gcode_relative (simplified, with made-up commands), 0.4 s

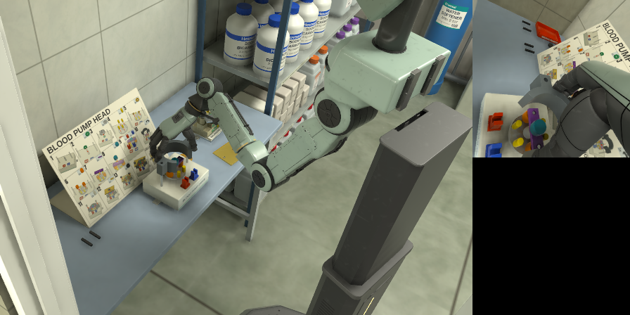R 598 100 168, 1 -1 -100, 28 96 0, 115, tips 19 -15 147, 28 124 149, 6 121 150, -16 118 145. Base. Camera -351 810 1257, 50 -54 -68, -66 -74 10

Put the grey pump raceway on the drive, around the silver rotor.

G91 G1 X0.3 Y0.1 Z-32.0 A0.0 B0.0 C0.0 S103.5
